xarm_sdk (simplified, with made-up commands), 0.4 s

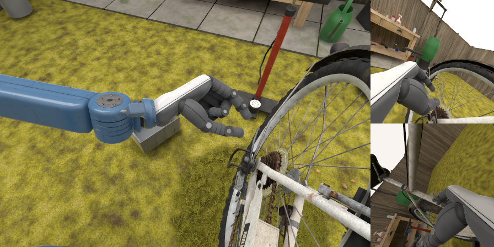R 542 -125 725, 51 86 4, 83 -48 -27, 136, tips 21 -15 175, 30 148 177, 6 149 178, -18 150 173, -40 147 146. L 754 250 579, 68 -61 -40, -72 -66 -21, 11, tips 21 -44 177, 22 -89 178, 9 -62 106, -14 -57 94, -30 -55 85. Camera 544 34 976, 20 54 -82, 93 -37 -2
right.set_servo_cartesian([542.0, -124.6, 725.2, -81.9, -74.2, -38.6])
right.set_gripper_position(850)
right.move_thumb(21.2, -15.5, 175.3)
right.move_index(29.9, 148.4, 177.0)
right.move_middle(5.6, 149.1, 178.0)
right.move_ring(-17.8, 149.7, 172.7)
right.move_little(-39.9, 147.0, 145.9)
left.set_servo_cartesian([754.4, 249.8, 579.4, -152.2, -62.8, -72.9])
left.set_gripper_position(66)
left.move_thumb(21.1, -43.8, 176.8)
left.move_index(22.1, -89.3, 178.2)
left.move_middle(9.0, -62.1, 105.6)
left.move_ring(-14.0, -57.1, 93.9)
left.move_little(-30.3, -55.5, 84.6)

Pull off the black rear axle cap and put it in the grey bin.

right.set_servo_cartesian([542.4, -124.1, 726.4, -81.4, -74.2, -39.0])
left.set_servo_cartesian([754.3, 249.4, 549.0, -152.3, -62.9, -72.8])
left.set_gripper_position(67)
left.move_thumb(21.2, -43.7, 177.0)
left.move_index(21.6, -89.7, 178.5)
left.move_middle(8.5, -61.9, 105.6)
left.move_ring(-14.0, -57.2, 94.3)
left.move_little(-29.6, -55.4, 84.8)
